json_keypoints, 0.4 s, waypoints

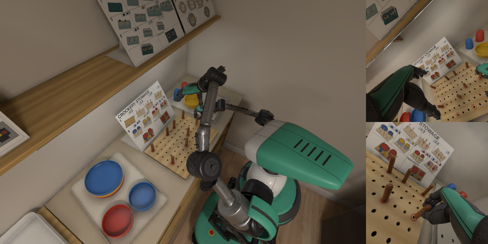R 533 -279 984, 14 5 -99, 99 0 14, 8, tips 16 39 125, 22 64 127, 2 59 125, -10 40 66, -21 39 60. L 485 -59 1325, 0 0 -100, -100 0 0, 96, tips 15 12 123, 21 -106 124, 4 -106 125, -13 -107 122, -28 -104 102. Base. Camera 190 495 1895, 34 -56 -75, -83 -55 4
{"right": {"points": [515.5, -285.3, 1102.3, 519.1, -279.1, 981.7, 546.4, -279.1, 985.7], "thumb": [15.8, 38.9, 125.0], "index": [22.3, 64.2, 127.1], "middle": [2.2, 59.0, 124.7], "ring": [-9.7, 39.8, 65.6], "little": [-20.9, 39.2, 59.6]}, "left": {"points": [485.5, -59.0, 1445.4, 427.3, -58.6, 1325.6, 543.3, -58.6, 1325.3], "thumb": [15.1, 12.0, 123.1], "index": [21.1, -105.7, 124.2], "middle": [4.0, -106.2, 125.3], "ring": [-12.5, -106.9, 121.5], "little": [-28.1, -104.4, 102.2]}, "base": [0.0, 0.0, 0.000]}

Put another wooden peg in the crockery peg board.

{"right": {"points": [516.2, -286.2, 1089.5, 523.0, -278.5, 969.5, 542.9, -278.5, 972.3], "thumb": [14.4, 55.2, 119.2], "index": [20.9, 57.6, 125.4], "middle": [3.6, 51.1, 121.0], "ring": [-9.7, 39.8, 65.4], "little": [-20.6, 39.2, 59.8]}, "left": {"points": [485.4, -58.8, 1445.7, 427.2, -58.4, 1325.8, 543.2, -58.4, 1325.6]}}
